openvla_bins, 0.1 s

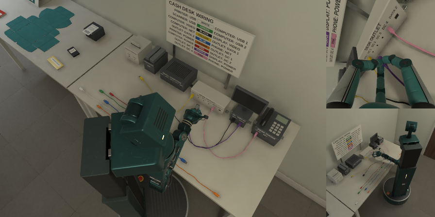R 209 5 1413, 43 -38 82, -26 82 51, 2, tips 0 -2 146, 11 7 151, -11 6 151. Base. Camera 1292, -3 -53 -85

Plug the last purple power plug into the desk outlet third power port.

136 127 135 117 127 137 5 128 128 128 128 128 128 128 128 128 128 128 128
